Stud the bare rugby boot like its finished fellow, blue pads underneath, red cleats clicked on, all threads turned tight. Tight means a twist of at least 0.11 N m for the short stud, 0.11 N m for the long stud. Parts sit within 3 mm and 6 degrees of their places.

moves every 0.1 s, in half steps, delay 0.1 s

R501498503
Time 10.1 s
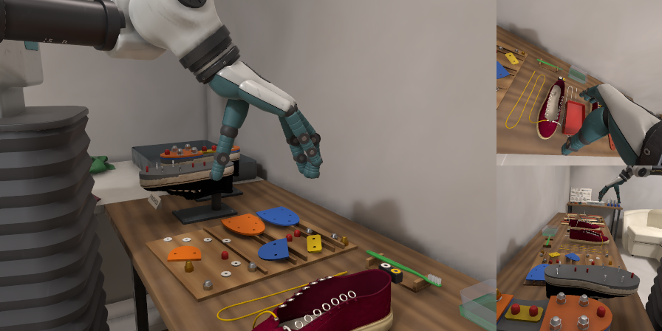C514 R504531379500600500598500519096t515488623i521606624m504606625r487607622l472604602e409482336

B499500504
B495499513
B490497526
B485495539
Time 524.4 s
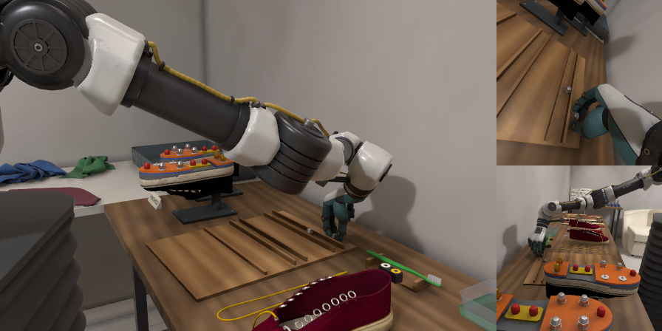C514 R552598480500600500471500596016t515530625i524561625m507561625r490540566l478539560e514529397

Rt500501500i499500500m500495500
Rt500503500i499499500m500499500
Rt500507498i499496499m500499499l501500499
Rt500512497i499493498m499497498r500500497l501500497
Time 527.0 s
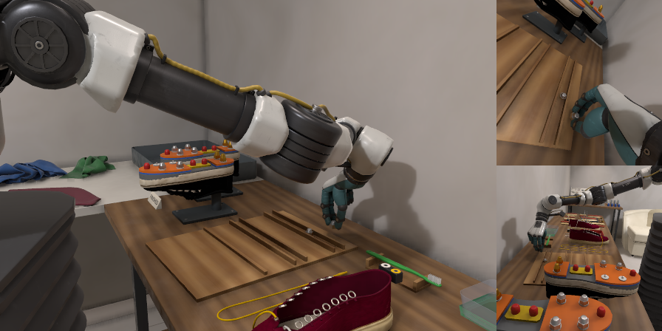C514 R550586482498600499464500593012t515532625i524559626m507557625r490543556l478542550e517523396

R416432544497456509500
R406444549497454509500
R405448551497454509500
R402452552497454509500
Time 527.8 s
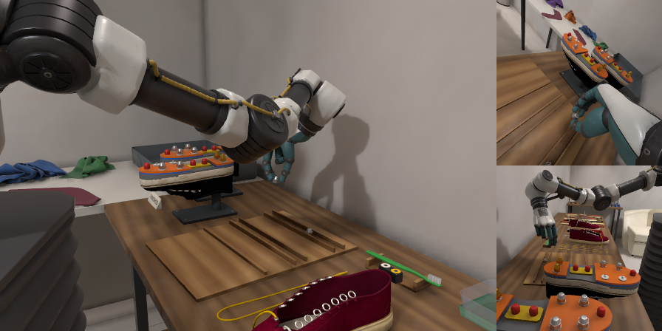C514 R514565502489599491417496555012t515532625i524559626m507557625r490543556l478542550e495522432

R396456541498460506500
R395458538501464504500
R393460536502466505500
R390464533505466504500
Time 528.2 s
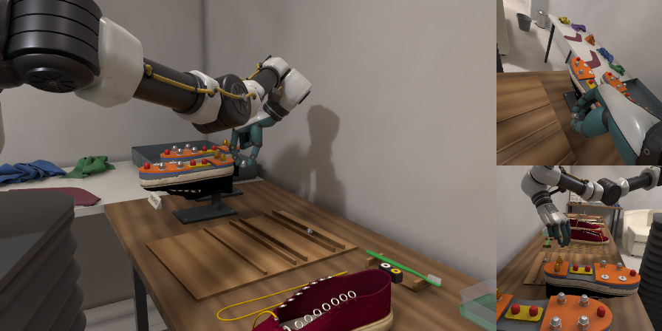C514 R495558510488598487406493533012t515532625i524559626m507557625r490543556l478542550e484515443

R389466530506468502500
R388472527507470498500
R387478525510470495500
R384486522512468491500
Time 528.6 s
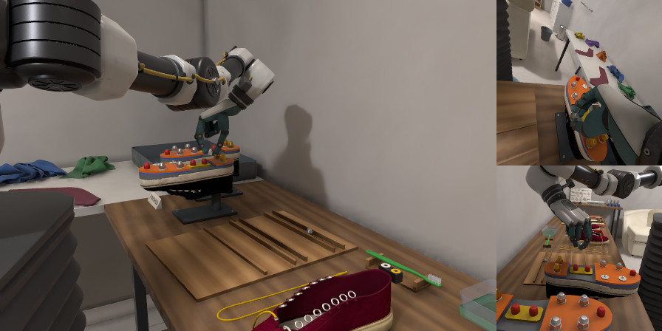C514 R473552518490599488401491510012t515532625i524559626m507557625r490543556l478542550e470507452

R382492521513468492500
R387498519513472494500
R398506516513476494500
R420512509510482495500
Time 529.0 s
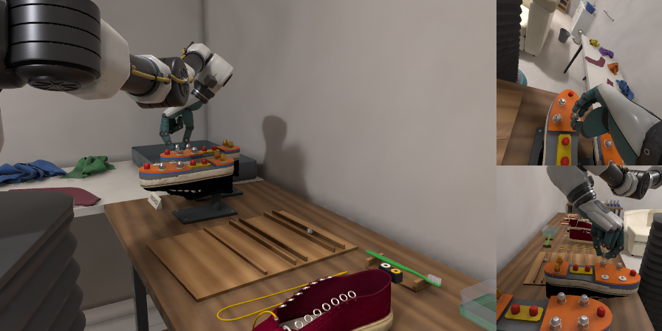C514 R451550523497600495401496488012t515532625i524559626m507557625r490543556l478542550e456506456

R445510504506486496500
R471506498
hold
R498498495502500501500
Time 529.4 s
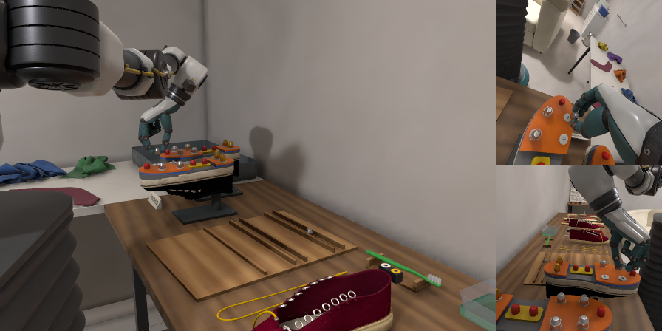C514 R438553526500600500403500477012t515532625i524559626m507557625r490543556l478542550e447502457

hold
hold
hold
hold
hold
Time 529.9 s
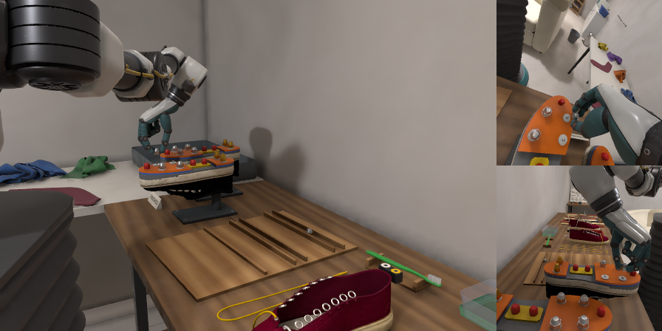C514 R438553526500600500403500477012t515532625i524559626m507557625r490543556l478542550e447504457

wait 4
R496506492
R497516490
R498522489
R498518493
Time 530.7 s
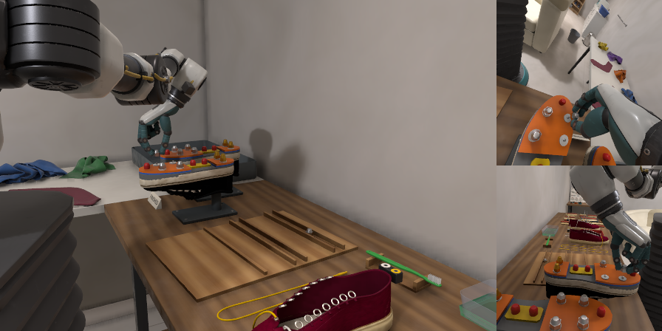C514 R438556525500600500403500477012t515532625i524559626m507557625r490543556l478542550e447507457

R498514493
R498506495t502511497m499497499
R498506495
R497502497
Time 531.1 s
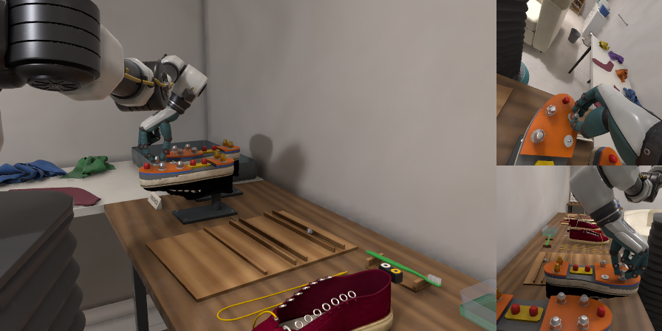C514 R438559525500600500403500477012t515532625i524559626m507557625r490543556l478542550e447508456

R498500495
hold
hold
hold
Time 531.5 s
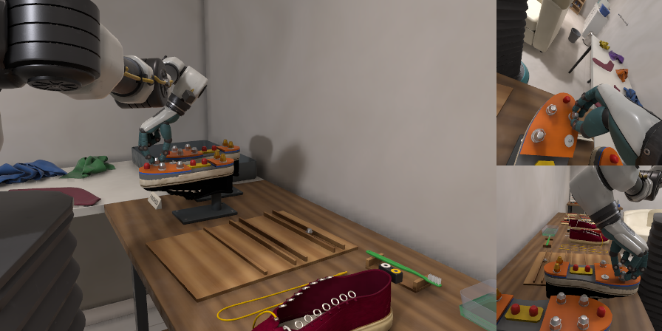C514 R438559525500600500403500477011t515533625i524560626m506557625r490543556l478542550e447507457

R497498497500512500500t501511496i499492497l500500501
R498498495500524500500t502517494i498489496m500495498
R498498495500530500500t502518494
R498498495500532500500
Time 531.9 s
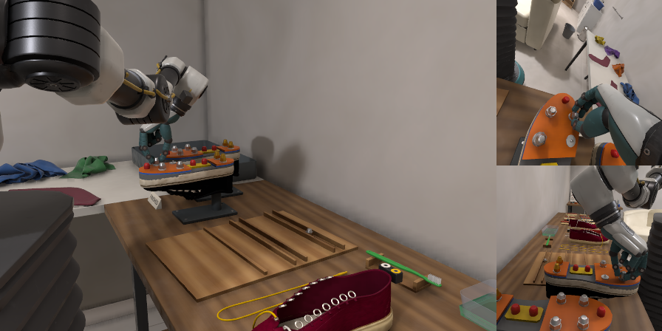C514 R439560525500600500401500487009t514533624i525560625m506555624r490543556l478542551e448514455

R498498495500534500500i498489496l501500500
R498498495500550500500
R498498495500566500500
R498498495500578500500
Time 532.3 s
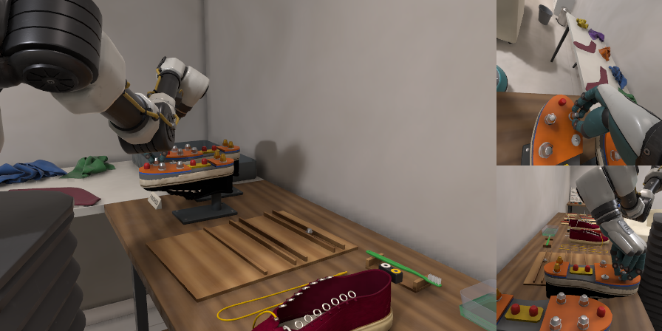C514 R439560525500600500403500523008t513534624i525559625m506555624r490543556l478542551e451532447

R497498497499578502500
R497496497499552502500t506517495
hold
hold
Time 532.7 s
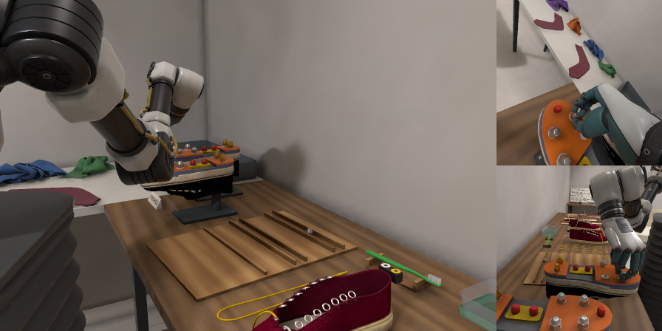C514 R439559525500600500418500557008t513534624i525559625m506555624r490543556l478542551e451541441

hold
Rt504509497i498494498m500498499
Rt500501500i500499500m500499500
Rt500498500i500502500m500502500
Rt500496500i500504500m500504500
Rt501495499i500506499m500509500r500499502l500499501
Rt502495500i499505500m500510501r500497503l501498503
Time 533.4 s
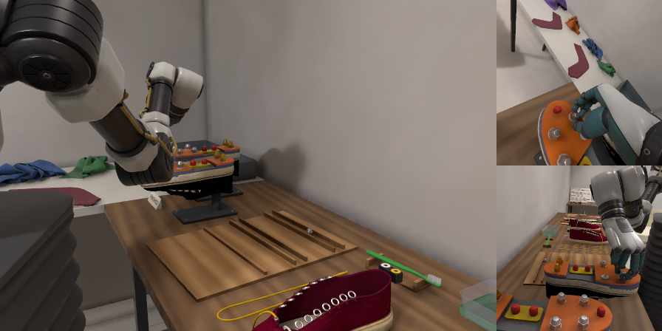C514 R439560525500600500418500557015t513531624i525562625m506558624r490543556l478542551e451541441

Rt502498500i499502500r500498507l500498505
Rm500503500r500500505l500500504
R496498499i499499500m501500500r500500503l500499503
R490498498r500500502l500500502
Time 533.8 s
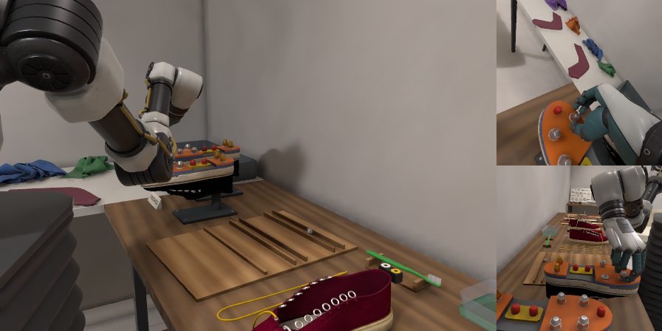C514 R439560525500600500418500557023t515528624i524566625m506566625r490541562l478540556e451541441

R482496496r500500502
R474496490r500500502l501500502
R467496492r500500502
R465496502t501503500
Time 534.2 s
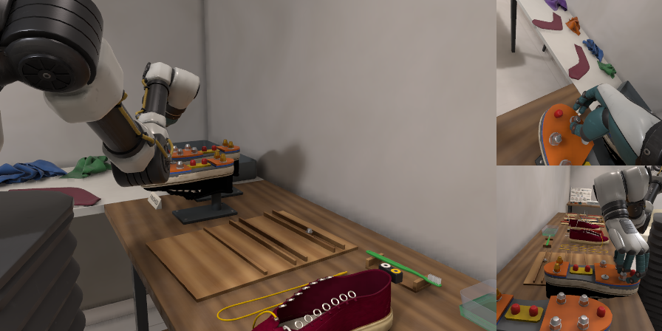C514 R436560524500600500418500557025t514525625i524565625m507566625r490541564l478540558e449542441

R470494517t501505500r500499501l500500501
R485494529t500507499r500499501
R502494530
R521496525t497504499
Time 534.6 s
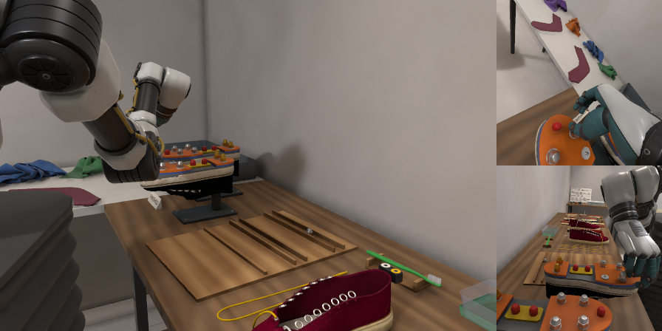C514 R431559527500600499418500557022t518529625i524565625m507566625r490540566l479539559e444538444

R530498511t498500500
R531498492t499498500
R525498477t498494501
R512498466t499492501
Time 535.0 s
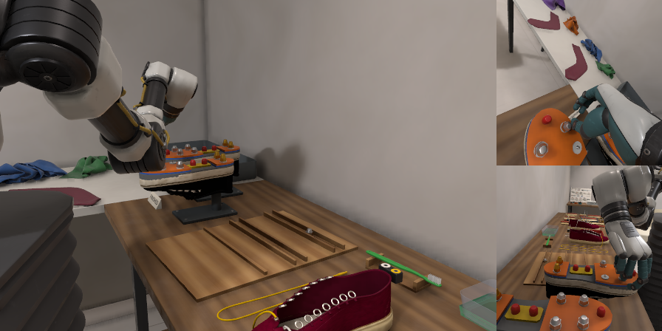C514 R436560530499600500418500557015t514535623i524565625m507566625r490540566l479539559e448538444

R497500463t502490502
R478500467t504491502
R466500481t507494502
R461498501t506500501
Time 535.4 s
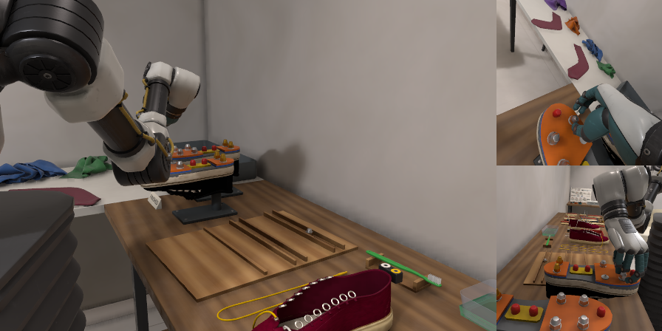C514 R436559524500600500418500557026t511524624i524565625m507566625r490540566l479539559e449542441

R470496517t502502500
R486496527t500505499
R505496527t498505499
R519496524
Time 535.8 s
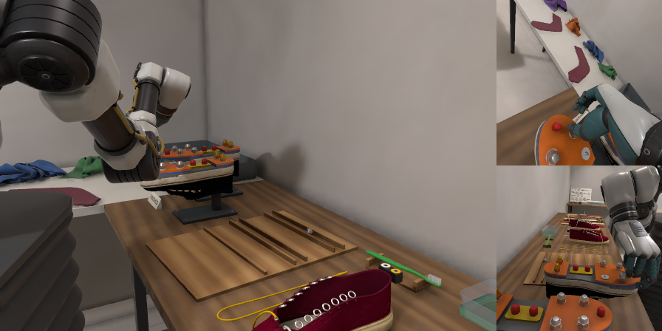C514 R431560527500600499418500557025t521525625i524565625m507566625r490540566l479539559e444538443

R532496512503502499500t493502500
R534498493t494499500
R529500479t494496501
R514500467t496492501
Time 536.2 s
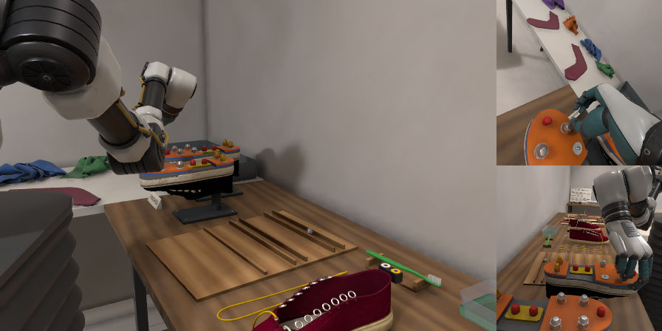C514 R436560530500600500418500558015t514535623i524565625m507566625r490540566l479539559e448538443

R497500463t500491502
R480498467t503491502
R466498481t506494502
R462498499t507499501
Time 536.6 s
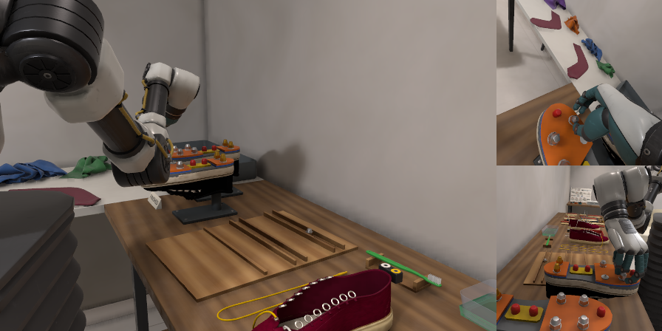C514 R437560525500600501418500558025t508525624i524565625m507566625r490540566l479539559e449542440

R469496514t507503500
R484496526t504507499
R500496530t501509498
R518496526t497509498
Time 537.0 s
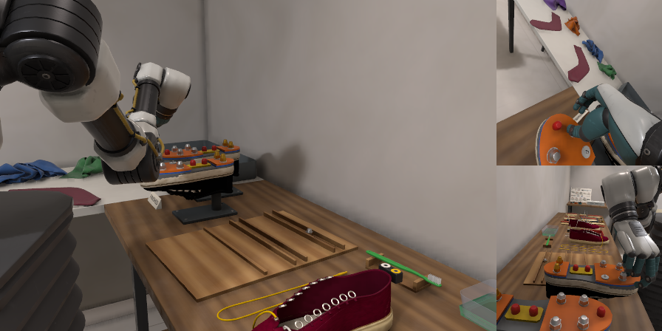C514 R431560527500600500418500558028t521522625i524565625m507566625r490540566l479539559e444539443

R531496513t493507498
R534498495t492502500
R527500478t493498501
R517498466t494493502
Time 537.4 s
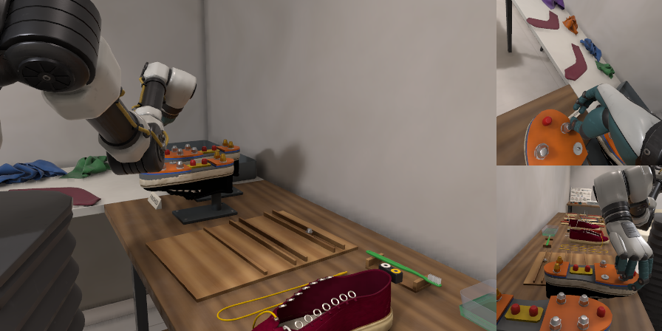C514 R436560530500600500418500558013t516538622i524565625m507566625r490540566l479539559e448538443

R499498461t498490502
R481500465t502488503
R467502480t507488503
R463502497t510494502
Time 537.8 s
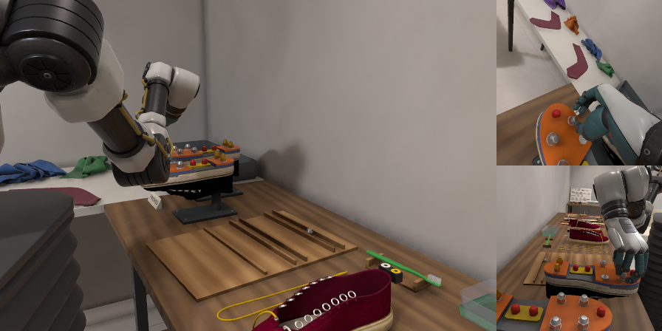C514 R437559525500600501418499558021t506530623i524565625m507566625r490540566l479539559e449542440

R467502514t511499501
R482502525t508505500
R500502530t504508500
R519500524t499509499
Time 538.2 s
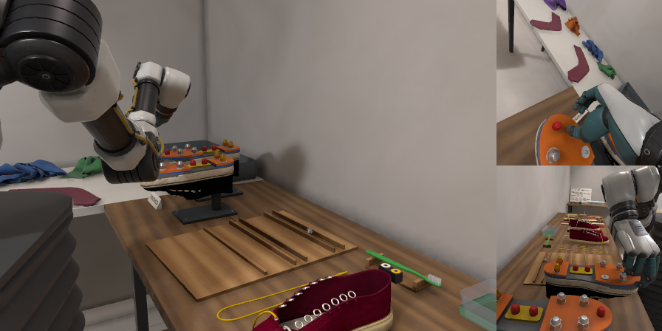C514 R431559526500600500418500558031t519520625i524565625m507566625r490540566l479539559e444540442

R532500512t494508499
R536500496
R529498479t490497501
R517500466t490491502
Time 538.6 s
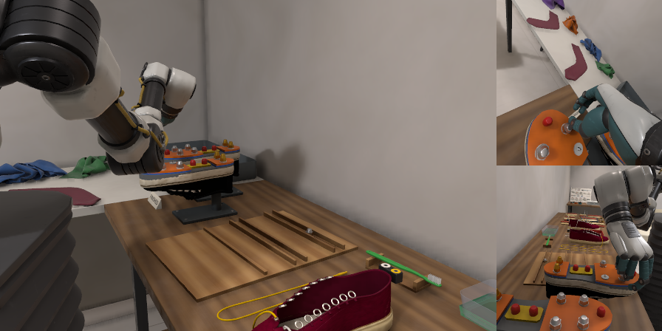C514 R435560530499600500418499558011t522540622i524565625m507566625r490540566l479539559e448539443

R501498462t491484503
R487500465t494479505
R477500477t500474506
R473502492t503471506
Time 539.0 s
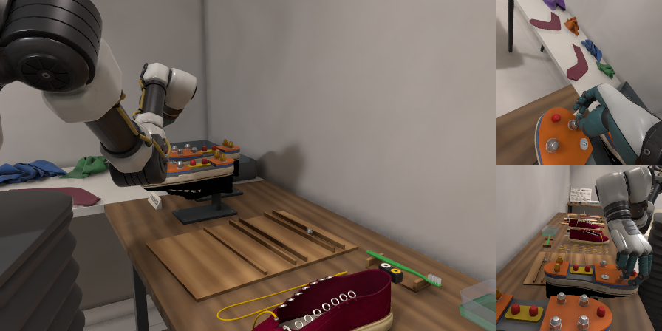C514 R434560525499600501418499558006t509545619i524565625m507566625r490540566l479539559e448542441

R478504509t505472505
R491502524498500499500t506476503
R507502528t504482502
R523504523t501487501
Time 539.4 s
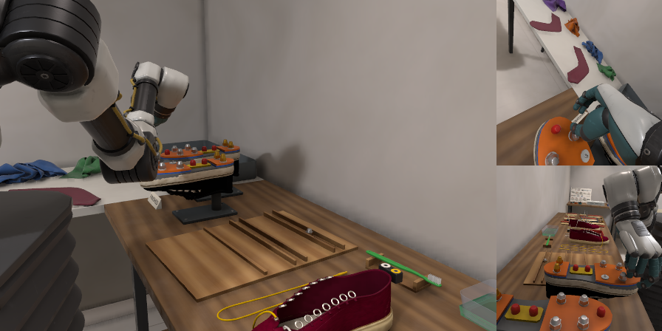C514 R430559528500600500418499557029t518522625i524565625m507566625r490540566l479539559e444538443

R536506511t495491500
R543508494t491492501
R540508478t489490501
R530508464t487485502
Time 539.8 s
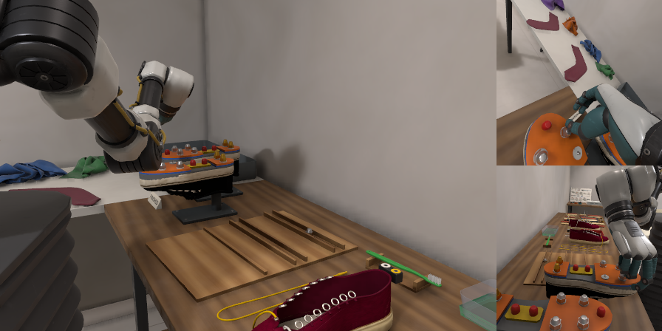C514 R434559530499600500418499558019t526532623i524565625m507566625r490540566l479539559e447538444

R514508461t484480502
R498506465t485474503
R487506476t488470503
R481504493t493467504
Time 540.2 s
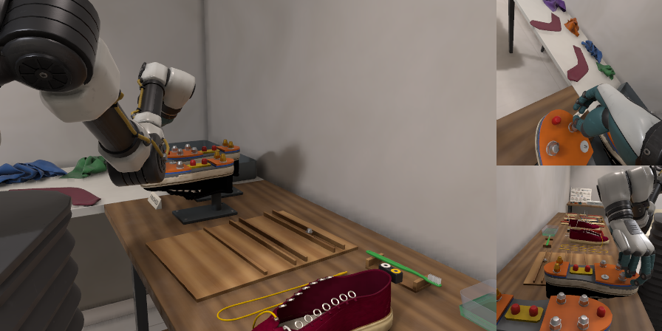C514 R433559525499600501418499557011t511539621i524565625m507566625r490540566l479539559e446543440

R484502509t498467503
R494502523t501470503
R509504527t503475501
R528506523t501480500
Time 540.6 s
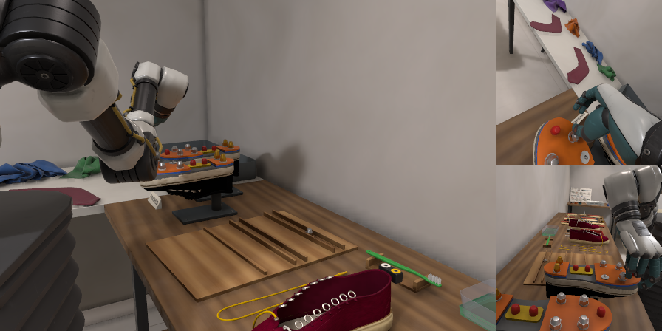C514 R429559528499600501418499557029t513522625i524565625m507566625r490540566l479539559e444538444

R542508509t498484500
R547510494t493486500
R542510477t490484501
R533510463t488480501
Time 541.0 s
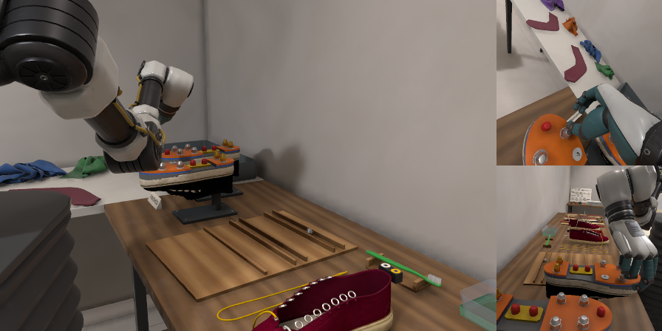C514 R433559530499600501418499558020t521531624i524565625m507566625r490540566l479539559e447538444

R523510461t488475502
R519510471t490469502
Rt494464503
Rt497460504
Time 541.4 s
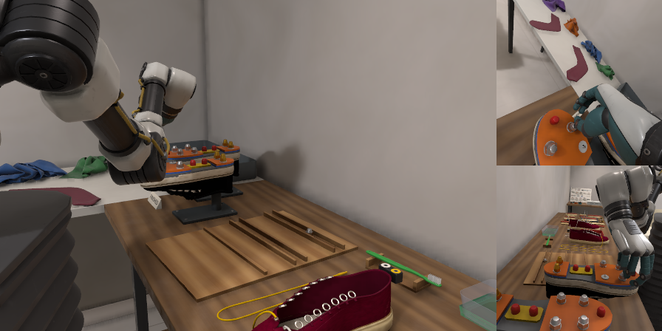C514 R434559526499600501418498557009t511542621i524565625m507566625r490540566l479539559e448541441

Rt499457504
R520506486t501454504
R509506482t502454503
R496506475t504453503
R487508483t506455502
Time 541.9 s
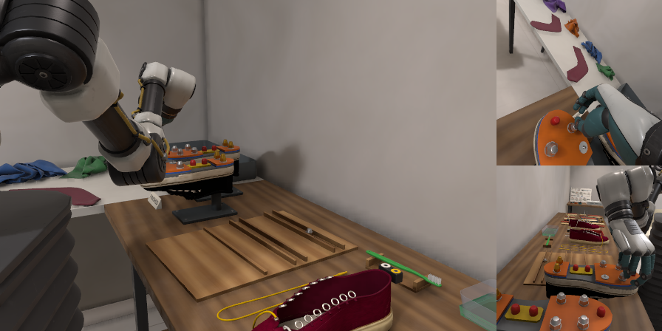C514 R433559526499600502418498557012t510539622i524565625m507566625r490540566l479539559e448542441

R486510497t508458502
R493508519t504473500
R495498532t500518500
R506496530t498530500
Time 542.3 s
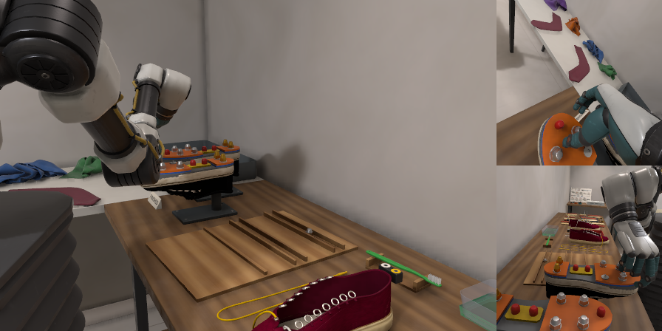C514 R432560526500600500418500558054t518497625i524565625m507566625r490540566l479539559e444539443

R521496518t497527499
R526496505t495529498
R523496489t496530496
R512498472t500523496
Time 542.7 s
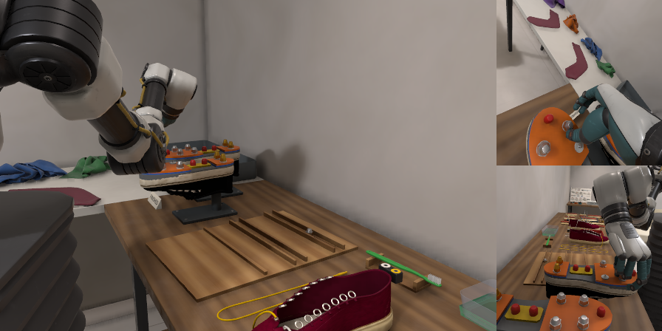C514 R436561530500600500418500558029t513521625i524565625m507566625r490540566l479539559e448538444

R500496464t502516496
R483496464
R468494471t508507499
R456494486t513504500
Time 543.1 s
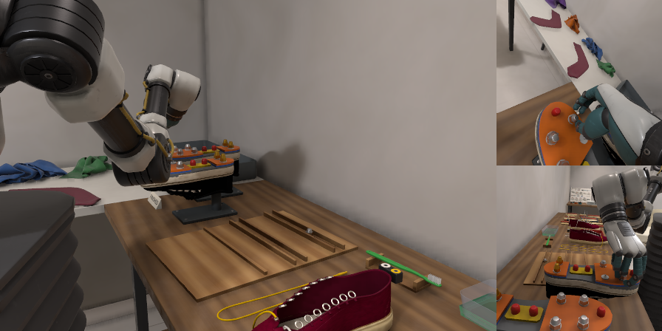C514 R437561525500600501418500558016t503535622i524565625m507566625r490540566l479539559e448543440

R451492499t519505500
R459494513t523509500
R473494522t527514499
R493496521t530516498
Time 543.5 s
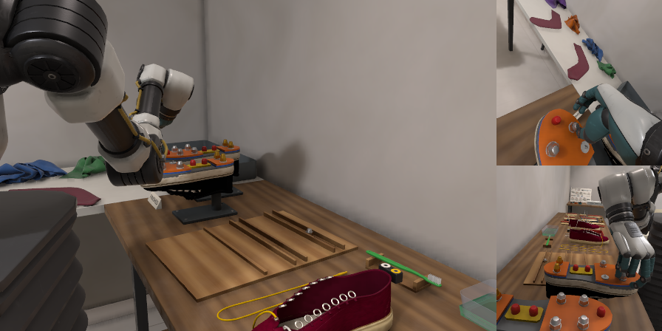C514 R432560528500600501418500557023t501528623i524565625m507566625r490540566l479539559e444539443

R517500512t522507498
R536498500t497495501
R535500487t489491503
R521500471t489491503
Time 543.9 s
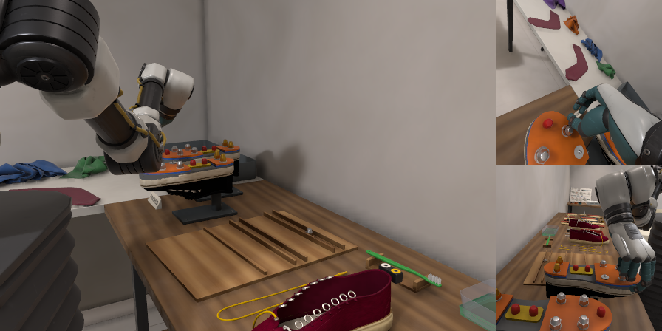C514 R434560530500600500418500557013t527537622i524565625m507566625r490540566l479539559e446537444

R511502464t489486504
R514504467t492479505
R520504475t495474506
R521506482t497468507
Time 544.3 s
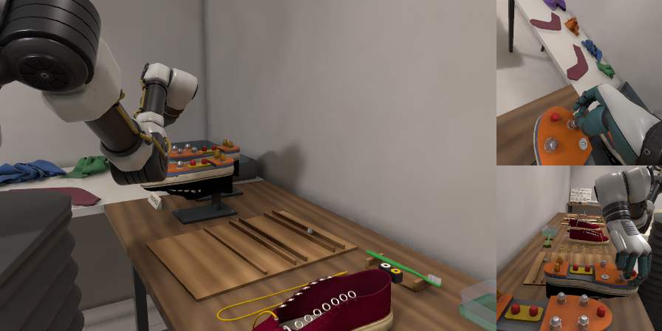C514 R435560526499600501418499557002t514548618i524565625m507566625r490540566l479539559e449542441

Rt498463507
Rt498459507
Rt499454507
Rt499451506
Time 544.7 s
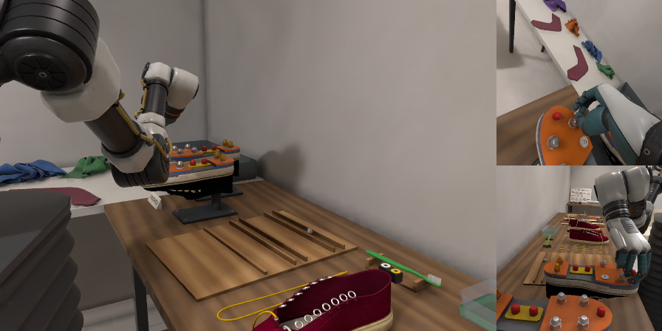C514 R436559525499600502418498557003t515548618i524565625m507566625r490540566l479539559e450542441

R521508489t500449506
R522498487
R522490487t501450505
R524482487
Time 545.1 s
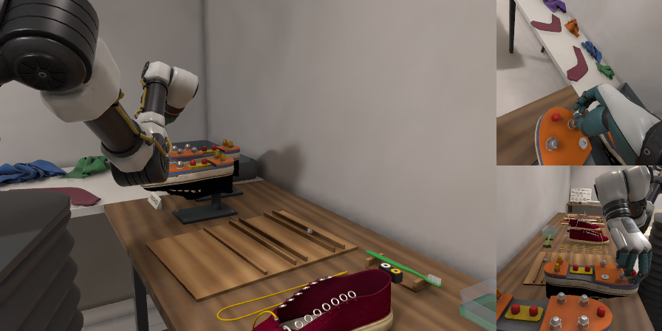C514 R435558525499600502418498557009t518542621i524565625m507566625r490540566l479539559e450541441

R520484490
R503480497t499506500
R494484500t499525500
R490498498t499527499
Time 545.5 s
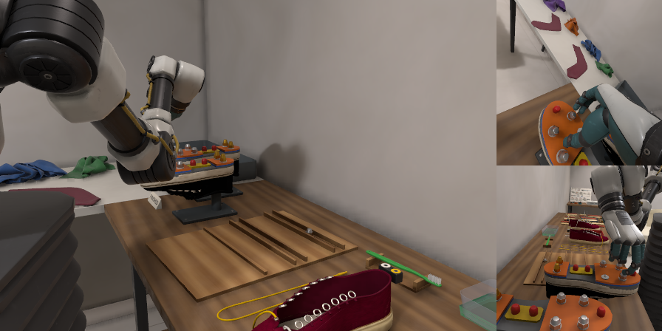C514 R440555524500600500418500558045t516506626i524565625m507566625r490540566l479539559e451540441

R494512498t500516498
R499522497t500507499
R501524498t500503500
R499520497
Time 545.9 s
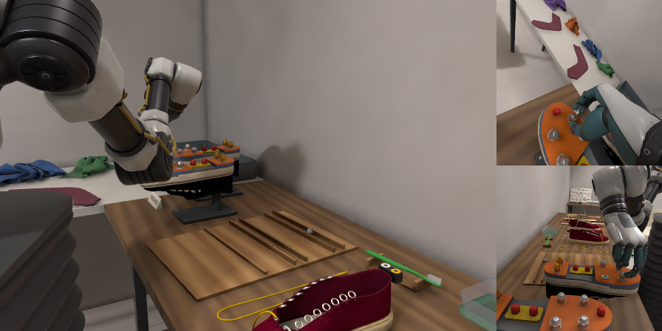C514 R439558524500600500418500557023t515527624i524565625m507566625r490540566l479539559e451542441

R497514497
R497506497
hold
hold
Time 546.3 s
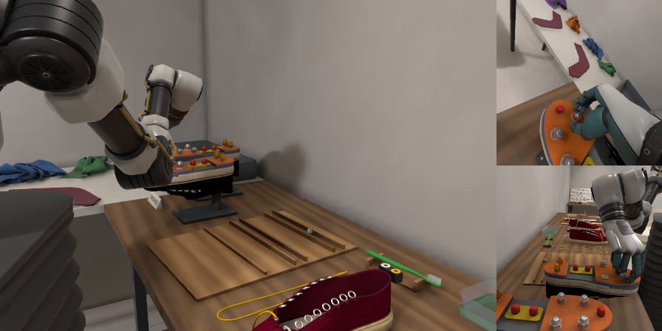C514 R439561524500600500418500557022t515528624i524565625m507566625r490540566l479539559e451543440

hold
hold
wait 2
Rt500505500i500495500m500495500
hold
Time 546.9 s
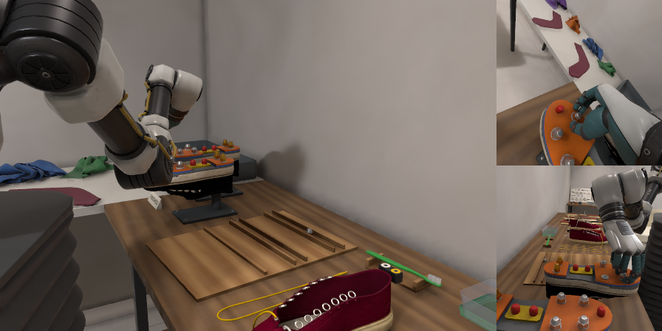C514 R439561524500600500418500557022t515528624i524565625m507566625r490540566l479539559e451543440

Ri500495500
Rt500505500i500495500m499500500
R501498498t500501500i500499500m500499500
Rt500508497i499496498m500496498r500500499l500500499
